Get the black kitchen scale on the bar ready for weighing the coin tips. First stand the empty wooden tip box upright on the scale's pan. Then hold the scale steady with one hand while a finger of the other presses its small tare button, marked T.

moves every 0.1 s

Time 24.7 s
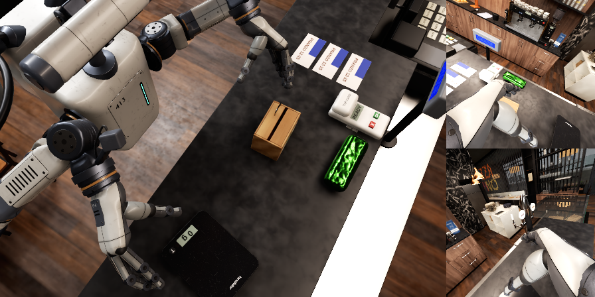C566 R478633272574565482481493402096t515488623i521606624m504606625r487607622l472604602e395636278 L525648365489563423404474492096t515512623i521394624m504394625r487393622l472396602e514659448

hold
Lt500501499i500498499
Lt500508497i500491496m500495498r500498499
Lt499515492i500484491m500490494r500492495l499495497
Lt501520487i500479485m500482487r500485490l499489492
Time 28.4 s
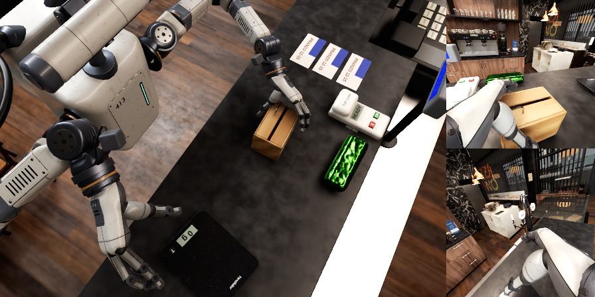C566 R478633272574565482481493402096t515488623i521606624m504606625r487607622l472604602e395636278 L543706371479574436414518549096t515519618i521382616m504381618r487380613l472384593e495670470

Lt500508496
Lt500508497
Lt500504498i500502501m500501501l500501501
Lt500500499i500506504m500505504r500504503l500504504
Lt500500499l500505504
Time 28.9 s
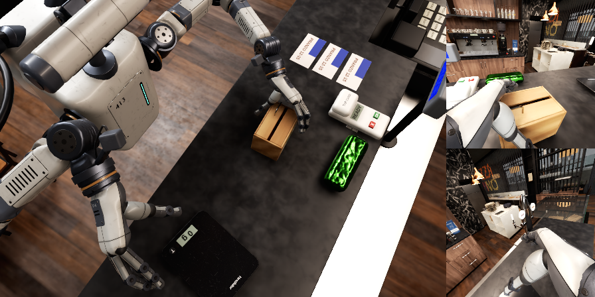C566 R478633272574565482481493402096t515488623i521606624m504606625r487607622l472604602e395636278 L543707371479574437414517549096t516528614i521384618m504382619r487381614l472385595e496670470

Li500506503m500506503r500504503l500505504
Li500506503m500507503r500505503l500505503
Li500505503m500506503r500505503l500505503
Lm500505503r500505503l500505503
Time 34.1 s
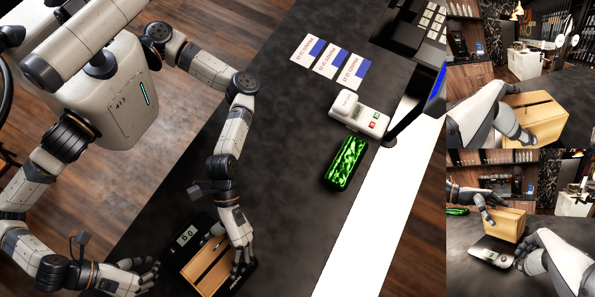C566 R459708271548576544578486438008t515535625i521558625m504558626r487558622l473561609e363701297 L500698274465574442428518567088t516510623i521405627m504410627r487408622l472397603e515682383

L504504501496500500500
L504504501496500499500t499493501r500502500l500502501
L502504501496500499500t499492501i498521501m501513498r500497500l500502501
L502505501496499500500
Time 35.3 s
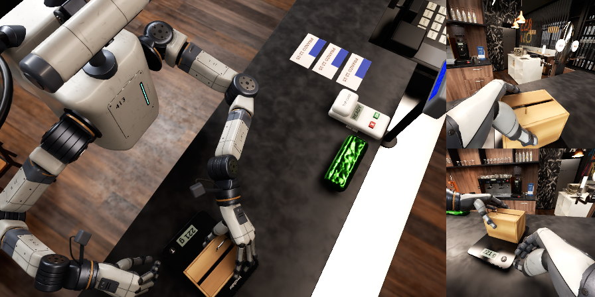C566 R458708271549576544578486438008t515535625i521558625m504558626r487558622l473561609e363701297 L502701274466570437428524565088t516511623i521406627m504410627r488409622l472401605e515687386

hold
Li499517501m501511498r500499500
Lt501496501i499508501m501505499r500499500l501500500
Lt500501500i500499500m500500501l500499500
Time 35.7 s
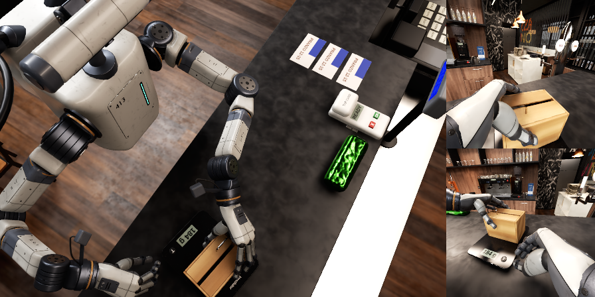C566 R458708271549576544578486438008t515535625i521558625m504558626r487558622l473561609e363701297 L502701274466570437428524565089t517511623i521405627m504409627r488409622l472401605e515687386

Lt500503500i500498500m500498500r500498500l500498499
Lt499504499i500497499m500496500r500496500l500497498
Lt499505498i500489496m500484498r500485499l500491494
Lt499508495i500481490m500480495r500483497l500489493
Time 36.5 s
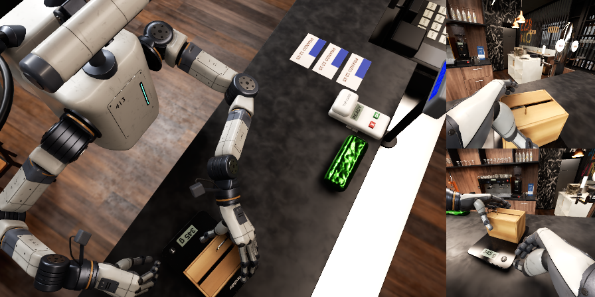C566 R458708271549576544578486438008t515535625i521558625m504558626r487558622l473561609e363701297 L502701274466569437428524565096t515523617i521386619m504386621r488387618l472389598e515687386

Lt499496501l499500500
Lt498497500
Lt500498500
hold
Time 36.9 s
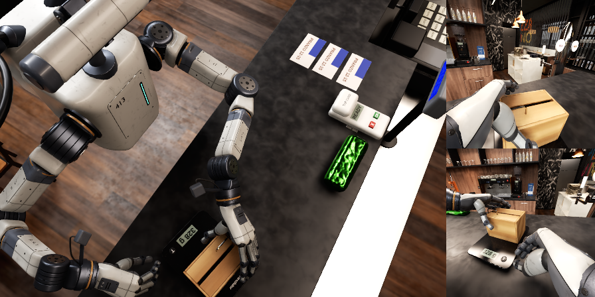C566 R458708271549576544578486438008t515535625i521558625m504558626r487558622l473561609e363701297 L502701274466569437428524565096t514520617i521387620m504386621r488387618l471389598e515687386

Lt499499501
Lt501499501
Lt503500500
Lt502501501
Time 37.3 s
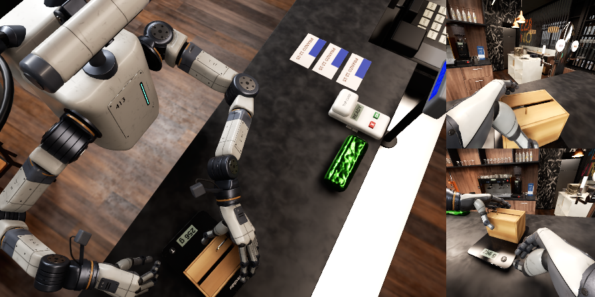C566 R458708271549576544578486438008t515535625i521558625m504558626r487558622l473561609e363701297 L502701274466569437428524565096t516519618i521387620m504386621r488387618l471389598e515687386

L504494504t500501501
L509485511t499500501
L515477522
L520473533500501499500
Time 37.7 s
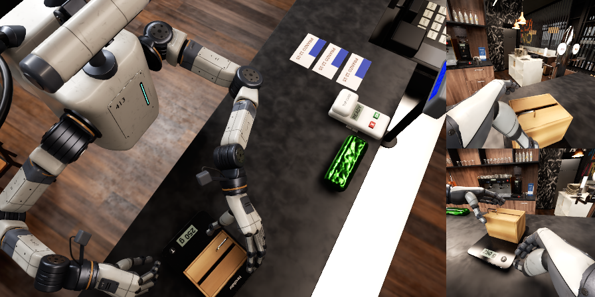C566 R458708271549576544578486438008t515535625i521558625m504558626r487558622l473561609e363701297 L505696279466569436428524565096t515519619i521387620m504386621r488387618l471389598e518685390

L520478543499503496500e517486544
L515488549499507492500
L506502551499510490500
L496515549498510489500
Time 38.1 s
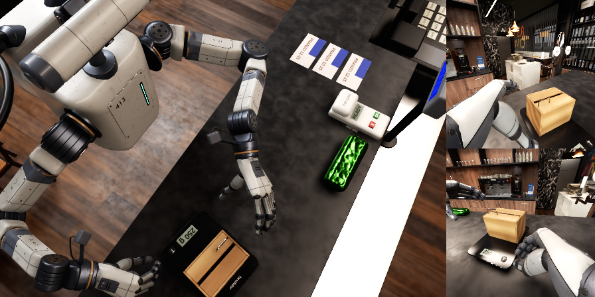C566 R458708271549576544578486438008t515535625i521558625m504558626r487558622l473561609e363701297 L511690299468572438436532570096t515519619i521387620m504386621r488387618l471389598e523681411

L486527542498510489500
L477534534499510489500
L475533524499509491500
L479526514499507493500
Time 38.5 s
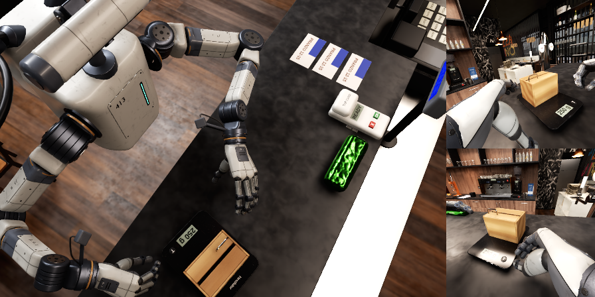C566 R458708271549576544578486438008t515535625i521558625m504558626r487558622l473561609e363701297 L502704315471575440453544577096t515519619i521387620m504386621r488387618l471389598e520688427

L487516506500504496500
hold
L499502500
hold
L500500500t501501500i500502502m500502502r499500501l499501501
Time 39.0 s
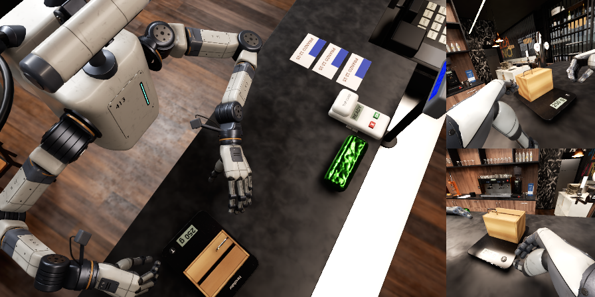C566 R458708271548576544578486438008t515535625i521558625m504558626r487558622l473561609e363701297 L499707316472576441456545578096t515519619i521387620m504386621r488387618l471389598e519690429

Lt502495503i500513504m500513503r500514504l499504503
Lt501485505i501513504m500514502r499514504l498511507
Lt498487504i502514504m499513502r497514503l496512507
Lt497480504i501514502m499510502r498514502l496512506
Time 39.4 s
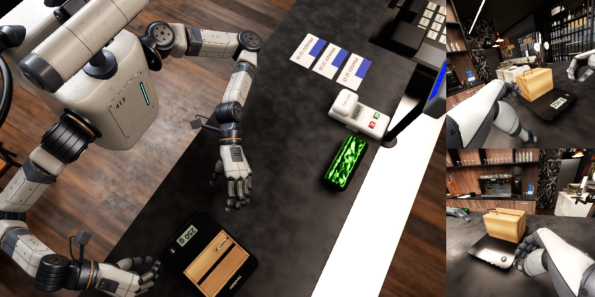C566 R458708271548576544578486438008t515535625i521558625m504558626r487558622l473561609e363701297 L499707316472576441456544578089t515506624i522403625m503402625r485403622l468401605e519690429

Lt498479504i500514502m500510502r500514501l497512505
Lt500479503i499514501m500510502r501514500l500512504
Lt501483500i499513500m500510501r501513499l502512503
Lt501488499i499513499m500510500r501512499l503511502
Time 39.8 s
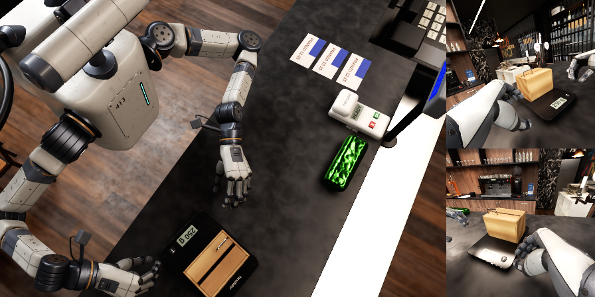C566 R458708271548576544578486438008t515535625i521558625m504558626r487558622l473561609e363701297 L499707316472576441456544578052t515484627i522420627m503414627r486419623l467415610e519690429

Lt501490498i500512499m500511500r501511499l503509501
Lt501492498i500510499m501510500r501510499l503507500
Li500507500m501510500r501508500l502505500
Lm500510499l501505500
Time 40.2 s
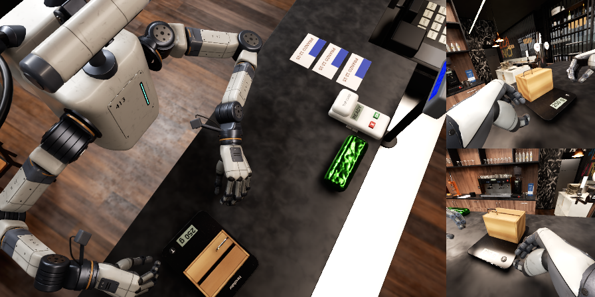C566 R458708271548576544578486438008t515535625i521558625m504558626r487558622l473561609e363701297 L499707316472576441456544578026t516472625i521434626m504429627r488433622l471426611e519690429

Li500502500m500508499r500502500l501504499
Rt506502500i500506501m500502500 Lm500505499l501503499
Rt529514495i502530502m500512504r499507502l499501500 Ll501503499
Rt545531482i504558492m499552503r498529503l496512501 Ll501503499
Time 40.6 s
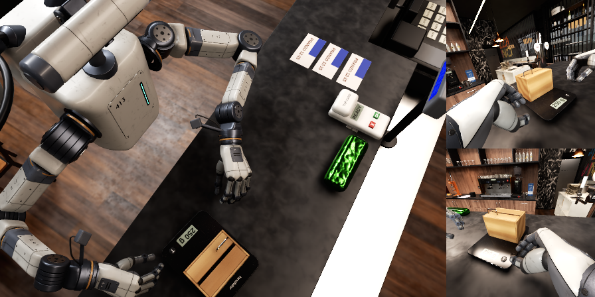C566 R458708271549576544578486438015t535543623i522579628m504567629r487563623l472562609e363701297 L499707316472576441456544578021t516472624i521435626m504435625r487435622l472431610e519690429

Rt541545467i505567477m500577488r496561494l490531497
Rt516550459i503550472m501569477r496571477l486550484
Rt491540466i502526480r498551474l490545478
Rt491520482i500508493r500517489l498523486
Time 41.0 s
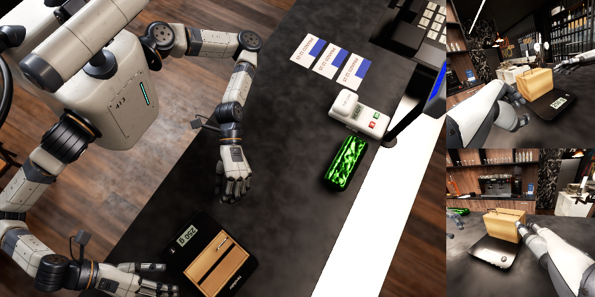C566 R459708271548576544578486438029t560600578i527641600m504646610r483639603l458616593e363701297 L499707316472576441456544578021t516472624i521435626m504435625r487435622l472433609e519690429

Rt495506495i498496504m500505495r500504497l502506495
Rt501491506i493476519m499477513r500489509
Rt494477513i491445527m499429514r502448517l503477512
Rt482464511i494427519m501404480r506411493l512437505
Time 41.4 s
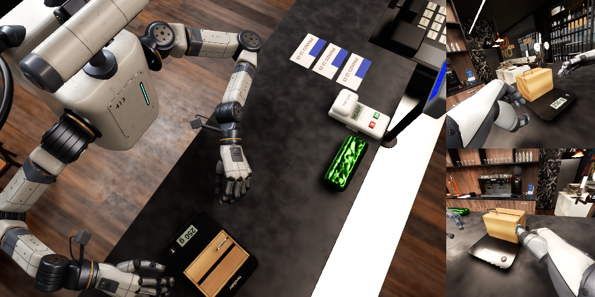C566 R459708271548576544578486438007t556592584i519614620m503615624r483620616l461611596e363701297 L499707316472576441456544578021t516472624i521435626m504435625r487435622l472433609e519690429

Rt470457500i498433504m503428452r507420454l517427475
Rt472465495i500463497m502471456r504459450l511452458
Ri500488498l507486466
Rt493493497i500498500r500499493l502499487
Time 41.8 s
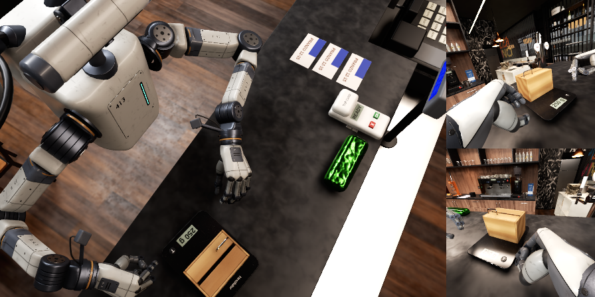C566 R458708271549576544577486438000t523546584i517552626m506544575r490540570l477538562e363701297 L499707316472576441456544578021t516472624i521435626m504435625r487435622l472433609e519690429

Rt498498497i500498499r500500496l501500495 Lt499499500i500502500m500502500r500501500l500501500
R502500504t499499498i500498499 L495501496t499495500i500505500m500505500r500505500l500505500
R506501509t498498498i500498499 L487502489
R509503514i501496499r500500499 L480503483t500499500i500502500m500501500
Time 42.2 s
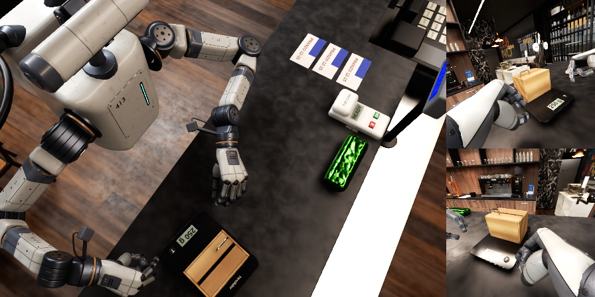C566 R460709274548576544578486438000t521545581i517549624m506544575r490540567l478538559e363701297 L496707313472576441456544578013t515467624i521440626m504439625r487439622l472437609e519692426

R511504517 L477504479t500493498i500505499m500502499e497515472
R511507517500501500500 L476508478t500499500i500501500m500501500e495516470
R511510516i500501500 L475511479499499500500t500495499i500503499m500502499e491519471
R508511512e497497501 L480512484t500502501i500498500m500500501
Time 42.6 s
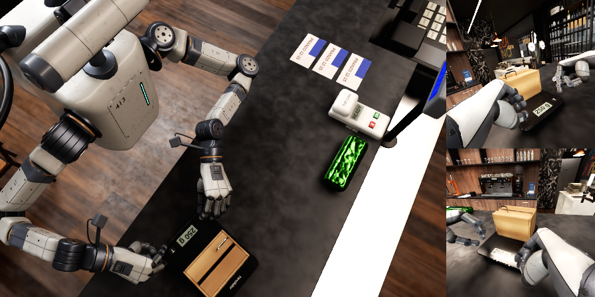C566 R465712281549576544577486438000t521544580i518546624m506544575r490540566l478538559e362701297 L486711304472575440456545578007t515464624i521443625m504441625r487440622l472438609e517699413

R504511507e496493500 L488513490
R501507503e496495500 L495510496
R501503501 L498504499m500500499
Lm500500499
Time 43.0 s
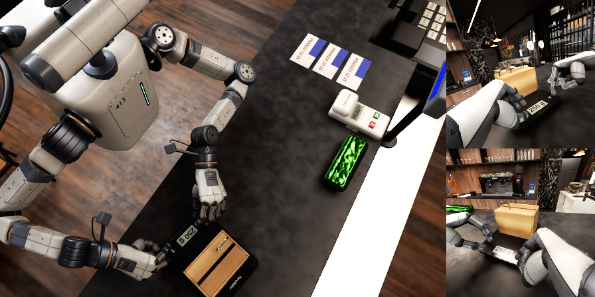C566 R465715282549576543577486438000t521544580i518548624m506544575r490540566l478538559e361699297 L484714302472575440456545577011t515466624i521440625m504440625r487440622l472438609e515703410

hold
hold
L500503500501499501500
L501507500502496503500
L501510499502495503500
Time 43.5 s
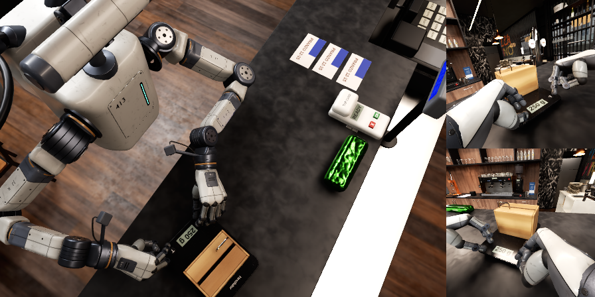C566 R466715282549576543577486438000t521544580i518548624m506544575r490540566l478538559e361699297 L484716302472575441452543577011t515466624i521440625m504440625r487440622l472438609e514704410

L501510499502496503500
L501507500502497502500
Lt499501500
Lt498502500
hold
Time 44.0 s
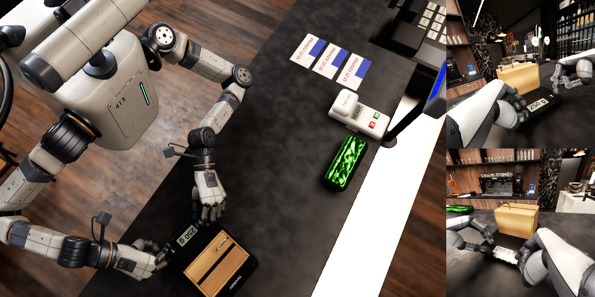C566 R465714282549576543577486438000t521544580i518548624m506544575r490540566l478538559e361699297 L484716302473575440449541575009t516465624i521440625m504440625r488439622l472438609e513706409

Lr499502500
R500501499 L501507500t498503501
R500503499501500500500e498496500
R501505499e497493499 Lt498503501
R501505499500499500500e497493498 Lr500502500
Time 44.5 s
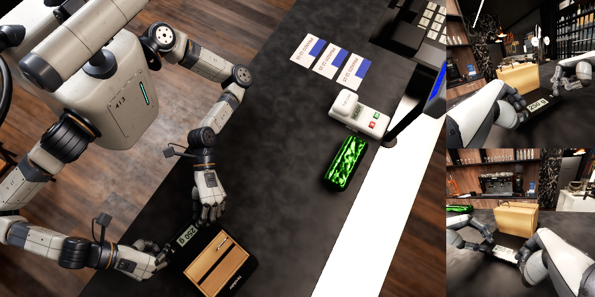C566 R465716282549575544577487438000t521544580i518548624m506544575r490540566l478538559e361697297 L484716302473575440449541575010t516465624i521440625m504440625r487439622l472438609e513706409

R501505499e497494498 Lt498504501
R501505500e497494499 Lr500503500
R501505500e497494499
R500505499e497494499
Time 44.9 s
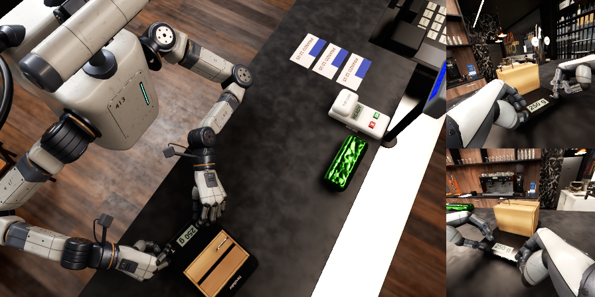C566 R465718282549575544577487438000t521544580i518548624m506544575r490540566l478538559e360694296 L484716302473575440449542575010t516465624i521440625m504440625r488439622l472438609e513706409

R500504499e498493498 Lt497504501r500502499
R501505500i499504502e498493498 L501507500t497505501
R501506500501500500500i499504502e498494498 Lr500503499
R500500500500500500500i499503501e500501501
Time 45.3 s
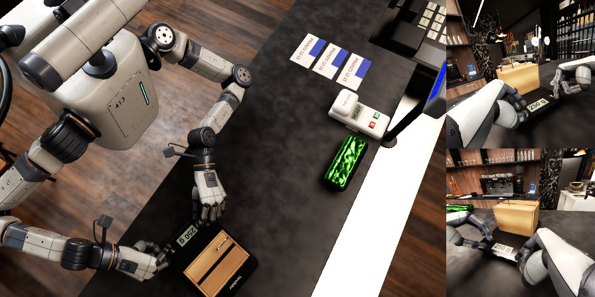C566 R465718282550575544577486438000t521544580i518546624m506544575r490540566l478538559e359692295 L484716302473575440449541575009t516465624i521440625m504440625r488439622l472438609e513706409

R500500500500500501500i499502501e502504501
Lt496506501
hold
Lt496506501
hold
R501500500
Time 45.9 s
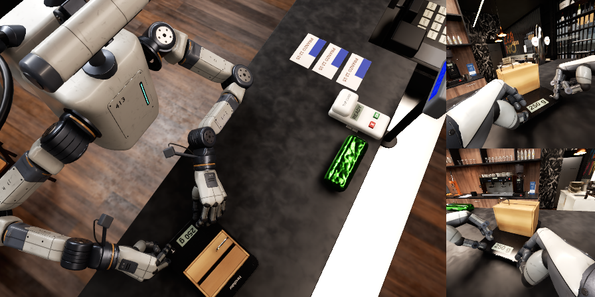C566 R465718282549575544577486438000t521544580i517548624m506544575r490540566l478538559e359693296 L484716302473575440449541575010t516465624i521440625m504440625r488439622l472438609e513706409

R500496500 Lt496507501
R500491500e499492497
R501489500e499489495
R501490500e500491496 Lt495507501r499503499
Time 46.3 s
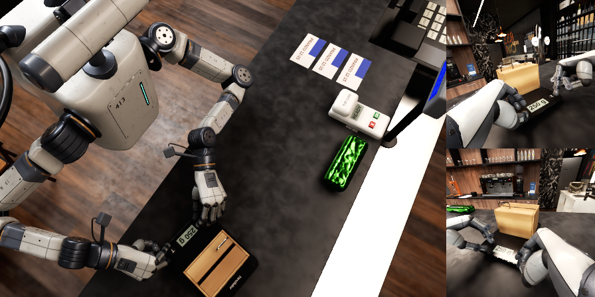C566 R465714282549575544577486438000t521544580i517548625m506544575r490540566l478538559e359690295 L484716302473575440449541575010t516465624i521440625m504440625r488440622l472438609e513706409

R501494499
hold
Lr500503499
hold
hold
Lr501503499
R501500500 L501507501
Lt495507501
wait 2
Lt495508501
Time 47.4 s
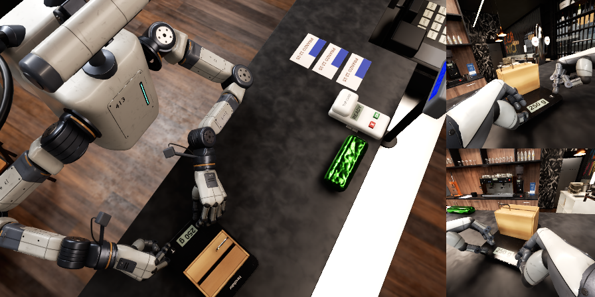C566 R465713282549575544577486438000t521544580i517548625m506544575r490540566l478538559e359689294 L484716302473575440449541575010t515466624i521440625m504440625r488440621l472438609e513706409

R501503499
R501505500e499494498
R500506500e499492498
R500506500e498493499 Lr500502500
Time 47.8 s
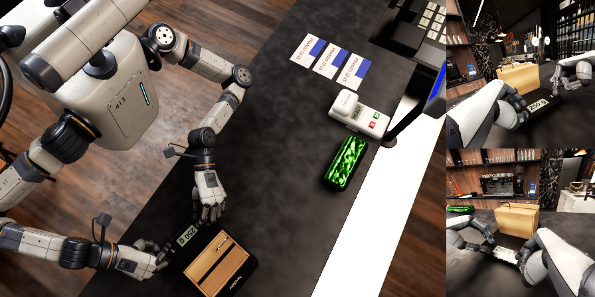C566 R466715281549575544577486438000t521544580i517548625m506544575r490540566l478538559e359687294 L484716302473575440449541575011t516466624i521440625m504440625r488440621l472438609e513706409

R500506500e501493498
R501506500e500494498 Lt497503501r500501500
R501506500500499500500e499495498 Lt499496499i500503499m500501500r500499500
R500506500e500495498 Lt500493498i499504499m500502499
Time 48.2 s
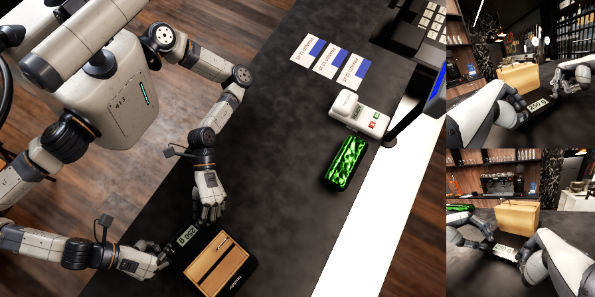C566 R466718282549575544577486438000t521544580i517548625m506544575r490540566l478538559e358685293 L484716302473575440449541575008t515464624i521442625m504441625r488439621l472438609e513706409

R500506500e500494498 L501506500
R500506500e500494498 Lt500504501i500498501m500499501
R500500500e501501500 L501506500t500506502
R500500500 Lm500499501
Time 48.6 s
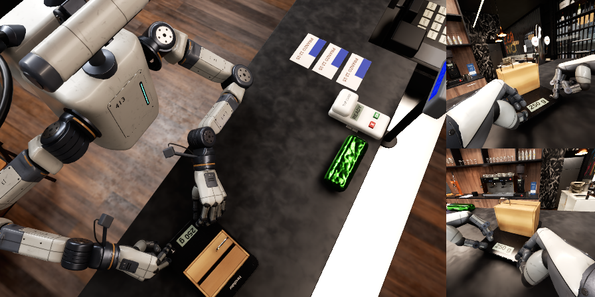C566 R466718282549575544577486438000t521544580i517548625m506544575r490540566l478538559e358683292 L484717302473575440449541575008t515464624i521441625m504440626r488439621l472438609e513706409

Li500499500r499501501
hold
Lt499503501
Lt499503501
Lt499503501
R500497499i500499500 Lt499504501r499501500
R500492499
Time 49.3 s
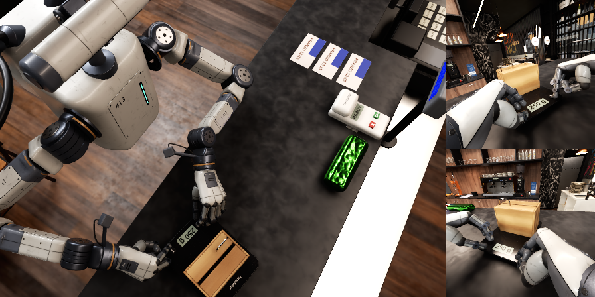C566 R465717282549575544577486438000t521544580i517548625m506544575r490540566l478538559e358684293 L484716302473575440449541575009t515465624i521441625m504440626r488440622l472438609e513706409

R501489500
R501489500i500501500
R500493500 Lt499505500
hold
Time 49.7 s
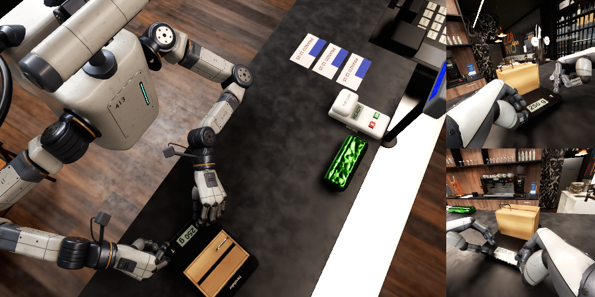C566 R465713282549575544577486438000t521544580i518546624m506544575r490540566l478538559e358683293 L484716302473575440449541575010t515465624i521441625m504440626r487440622l472438609e513706409

R501500499i500502501 Lt499505501
Ri500502501
hold
R501502500
